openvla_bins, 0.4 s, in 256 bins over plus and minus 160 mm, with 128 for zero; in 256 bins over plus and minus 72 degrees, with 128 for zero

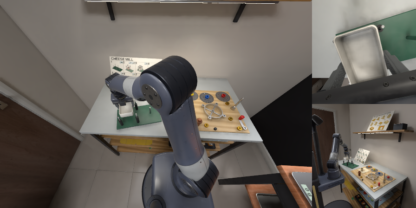R -195 12 672, -4 50 87, 98 -15 13, 82. Base. Camera 679, 0 -62 -78

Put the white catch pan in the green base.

128 154 162 128 127 128 178 128 128 128
